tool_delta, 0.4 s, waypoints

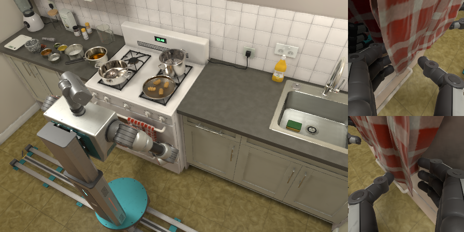R -305 1788 1208, -37 44 82, 91 0 41, 40, tips 0 -30 145, 23 28 147, 0 28 147, -23 28 147. L -475 1786 1297, 89 44 16, 17 0 -98, 39, tips 0 30 145, 23 -28 146, 0 -27 146, -23 -28 146. Base. Camera 2301, -6 76 65, 100 8 0

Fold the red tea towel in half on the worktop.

R500500500500500500501t500500500i500499500m500500500r500500500 L500500500500500500497t500494500i500500500m500503501r500500500 B500500500
